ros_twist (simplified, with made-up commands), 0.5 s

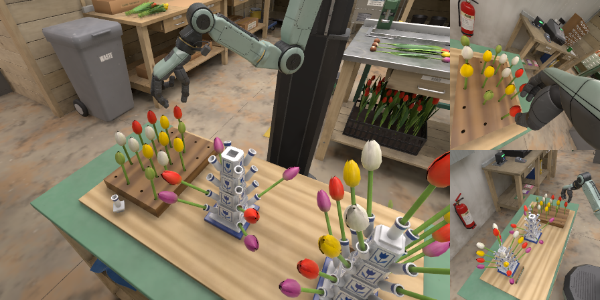R 431 -353 1018, -3 3 -100, 64 -77 -4, 41, tips 19 26 149, 30 87 150, 8 86 150, -14 48 80. Camera 1029 113 1431, -68 -32 -66, -41 91 -2

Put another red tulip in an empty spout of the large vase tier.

twist: {linear: {x: -0.003, y: -0.005, z: -0.061}, angular: {x: 0.00, y: 0.00, z: 0.00}}
gripper: {position: 0.038}
thumb: {thumb_x: 0.000, thumb_y: 0.002, thumb_z: 0.000}
index: {index_x: 0.000, index_y: -0.004, index_z: 0.000}
middle: {middle_x: 0.000, middle_y: -0.002, middle_z: 0.000}
ring: {ring_x: 0.000, ring_y: 0.000, ring_z: 0.000}
